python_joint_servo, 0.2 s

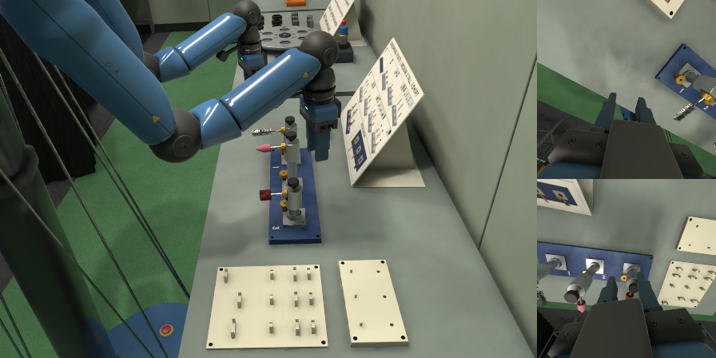R joints -15 22 90 0 -112 13, 542 -89 192, 0 0 -100, 5 -100 0, 36. L joints 15 12 100 0 -112 -8, 486 325 167, 0 -1 -100, 13 -99 1, 36. Torso joints 837. Base. Camera 257 -886 707, 17 80 -57, 97 -24 -5
right.servo_j([-0.266, 0.386, 1.575, 0.004, -1.959, 0.220])
right.gripper.move(0.036)
left.servo_j([0.266, 0.211, 1.748, 0.006, -1.959, -0.137])
left.gripper.move(0.036)
torso.move(0.837)
base.move(0.000, 0.000, 0.000)

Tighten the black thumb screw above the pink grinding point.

right.servo_j([-0.261, 0.389, 1.574, 0.004, -1.960, 0.141])
